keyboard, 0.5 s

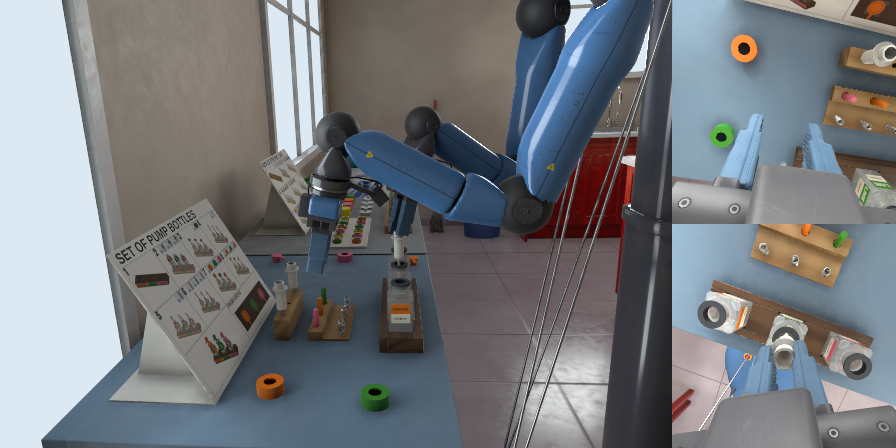R 122 294 1046, -24 96 -11, -40 0 91, 19. L -46 290 846, -21 98 3, 11 0 99, 40. Base. Camera 499, -1 26 97, 100 5 0

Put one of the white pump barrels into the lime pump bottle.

R> a1 f7 s1 x11
